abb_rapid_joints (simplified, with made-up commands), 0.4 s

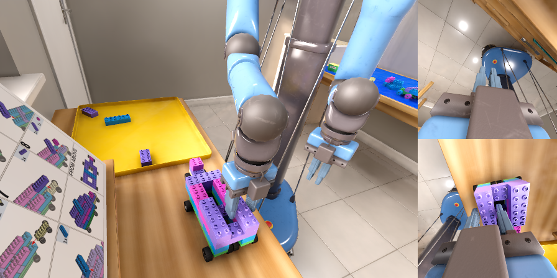R joints -43 41 51 0 -92 -23, 509 180 87, 0 0 -100, 91 -41 0, 41. L joints 12 -20 132 0 -112 -12, 292 261 94, 0 0 -100, 0 -100 0, 12. Torso joints 664. Base. Camera 794 314 472, -63 -53 -57, -68 73 7
T_ROB_R: MoveAbsJ [-42.7,40.9,50.9,0.0,-91.9,-23.4], v10, fine, tool0;
T_ROB_R: g_MoveTo 40.7;
T_ROB_L: MoveAbsJ [12.1,-20.4,132.0,0.1,-111.7,-12.2], v10, fine, tool0;
T_ROB_L: g_MoveTo 11.7;
Set_torso [663.8];
Set_base [0.0,0.0,0.0];

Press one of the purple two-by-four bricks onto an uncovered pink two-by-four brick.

T_ROB_R: MoveAbsJ [-40.2,36.5,65.9,0.1,-102.3,-26.3], v150, fine, tool0;
T_ROB_R: g_MoveTo 51.7;
T_ROB_L: MoveAbsJ [11.9,-20.5,132.0,0.0,-111.6,-12.0], v10, fine, tool0;
